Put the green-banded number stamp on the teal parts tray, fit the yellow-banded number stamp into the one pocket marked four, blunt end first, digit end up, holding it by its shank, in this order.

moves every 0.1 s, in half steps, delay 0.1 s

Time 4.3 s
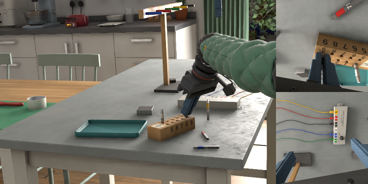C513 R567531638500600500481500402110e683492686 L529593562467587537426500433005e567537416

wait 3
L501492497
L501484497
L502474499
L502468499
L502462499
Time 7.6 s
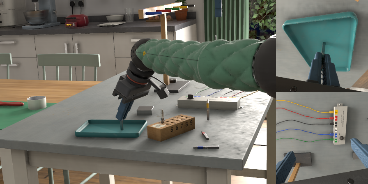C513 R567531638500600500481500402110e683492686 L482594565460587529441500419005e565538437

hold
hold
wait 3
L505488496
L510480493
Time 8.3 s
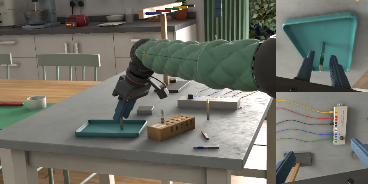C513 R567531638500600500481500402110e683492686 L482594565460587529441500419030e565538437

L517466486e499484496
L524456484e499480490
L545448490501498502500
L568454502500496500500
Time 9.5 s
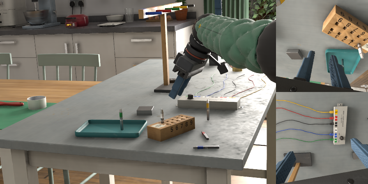C513 R567531638500600500481500402110e683492686 L522581570457586525449500414030e564530430

L601492521500492500500e499506536
L599494522500492500500e499510538
L586504519500494500500e500514540
L568516517499494498500e501518535
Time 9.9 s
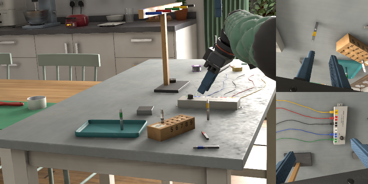C513 R567531638500600500481500402110e683492686 L546580575454586522455500411030e564530436

L535522512
L510520505
L497514499
hold
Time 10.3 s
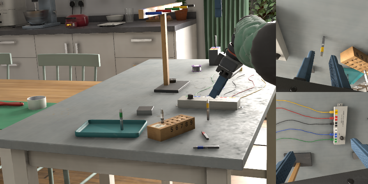C513 R567531638500600500481500402110e683492686 L552585578455587521457500410030e564532440

L501498497
hold
hold
hold
L498502501500492500500
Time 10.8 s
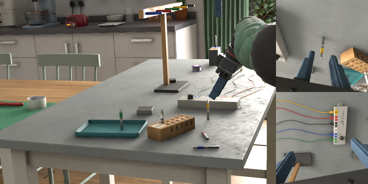C513 R567531638500600500481500402110e683492686 L552586578455587521457500410030e564533440

L494510502500484500493
L487524506501484502500
L481534506501486502488
L482534503
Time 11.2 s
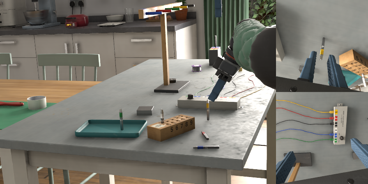C513 R567531638500600500481500402110e683492686 L550588579453586518464500407023e564535443

L486526502502498499495e503518516
L494512500
L497502499
hold
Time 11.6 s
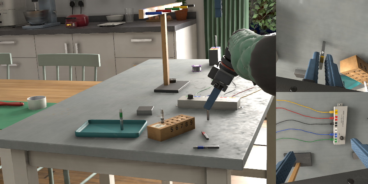C513 R567531638500600500481500402110e683492686 L547595580453586516467500405013e565538445

hold
L502498499500500500487
hold
hold
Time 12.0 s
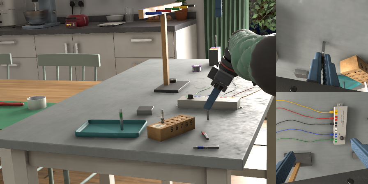C513 R567531638500600500481500402110e683492686 L547595580453586517467500405005e565538445

hold
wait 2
L501488497
L501476497
L499454496500502500500
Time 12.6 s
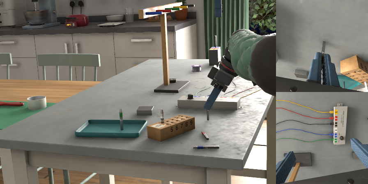C513 R567531638500600500481500402110e683492686 L547595580453586517467500405005e565538445

L493440492500506500500
L477442480500516500500e497472476
L459454469500528500500e498478453
L450472461500534500500e500486446
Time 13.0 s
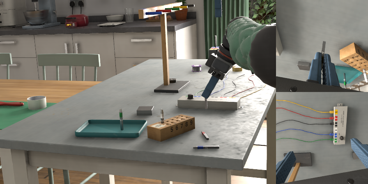C513 R567531638500600500481500402110e683492686 L544584578453586519462500407005e564533441

L450484459500536500500
L450490461500534500500
L451492463500534500500
L458500467502530499500
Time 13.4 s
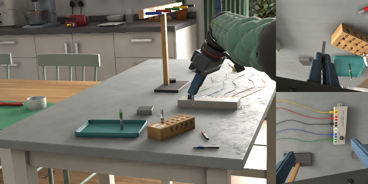C513 R567531638500600500481500402110e683492686 L533580570460587530440499420005e564530428

L466510471502526499500
L479518481500516500500
L493518492
L502512499
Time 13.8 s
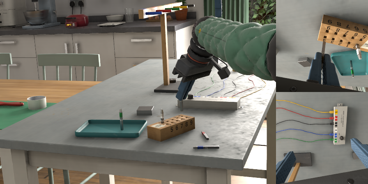C513 R567531638500600500481500402110e683492686 L526583565466587537427500432005e566532420

L504504499
Le499498509
hold
hold
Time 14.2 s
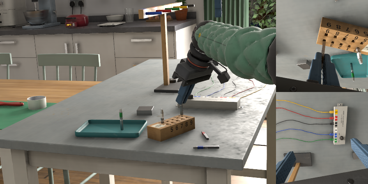C513 R567531638500600500481500402110e683492686 L526585565466587537427500432005e566532420

L501498497
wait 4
L502496499
hold
hold
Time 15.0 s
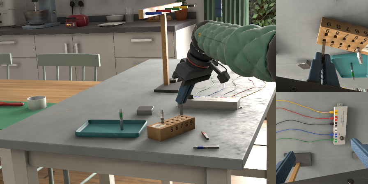C513 R567531638500600500481500402110e683492686 L526585565466587537427500432005e566532420

hold
L501498497
L501500497500502500500
L501502497
L501502497
L503504497
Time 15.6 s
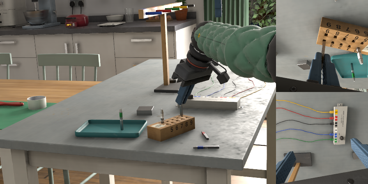C513 R567531638500600500481500402110e683492686 L526585565466587537426500433005e566532420

L503506497
L502508499
L502508499
L501508497
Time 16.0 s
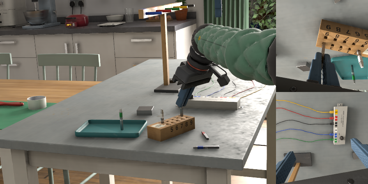C513 R567531638500600500481500402110e683492686 L526587565467587537426500433005e566533420

L501508497
L501508497
L503510497
L503510497
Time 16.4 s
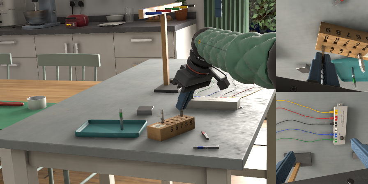C513 R567531638500600500481500402110e683492686 L526590565466587537426500433005e566534420

L502508499
L502506499
L501504497
L501502497
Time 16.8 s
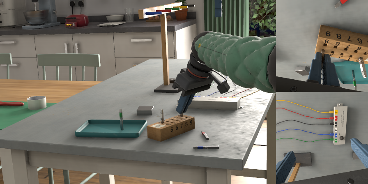C513 R567531638500600500481500402110e683492686 L526592565467587537426500433005e566536420

hold
hold
L501502497499500498523
L501500497
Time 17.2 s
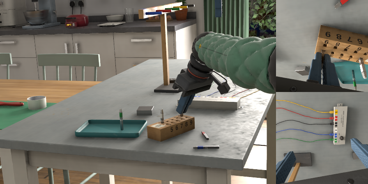C513 R567531638500600500481500402110e683492686 L526592565466587537426500433005e566536420

L501498497
L501494497
L503484497
L506474494
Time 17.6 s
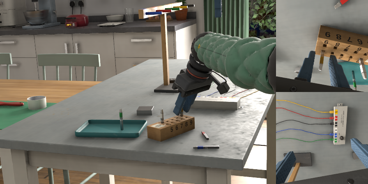C513 R567531638500600500481500402110e683492686 L526592565467587537426500433028e566536420

L509456489
L512438486e498474494
L516420483e498462492
L517410480e499460490
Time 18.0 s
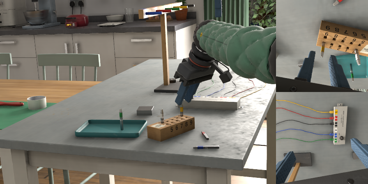C513 R567531638500600500481500402110e683492686 L527585564467587537426500433028e566532418

L517416482e500466492
L514428485e499472498
L511452488500500500500e499482498
L506466492
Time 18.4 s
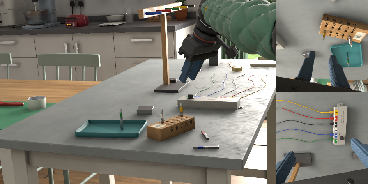C513 R567531638500600500481500402110e683492686 L531566560467587537426500433028e566523414

L503484495
hold
L503498497
hold
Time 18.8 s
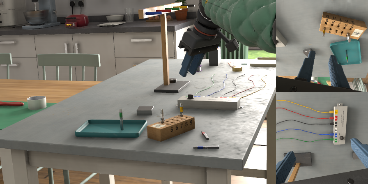C513 R567531638500600500481500402110e683493686 L531564559467587537426500433028e566521414

hold
hold
hold
hold
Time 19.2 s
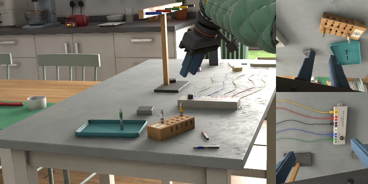C513 R567531638500600500481500402110e683493686 L531564559467587537426500433028e566521414

hold
hold
L501496497
hold
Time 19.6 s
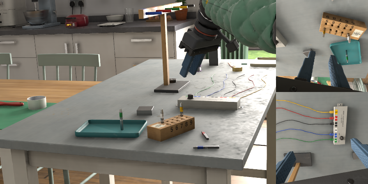C513 R567531638500600500481500402110e683493686 L531564559467587537426500433028e566521414

hold
hold
hold
hold
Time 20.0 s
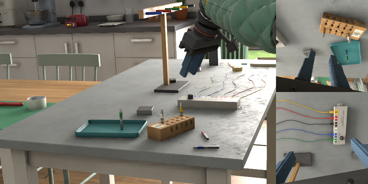C513 R567531638500600500481500402110e683493686 L531564559467587537426500433028e566521414

done
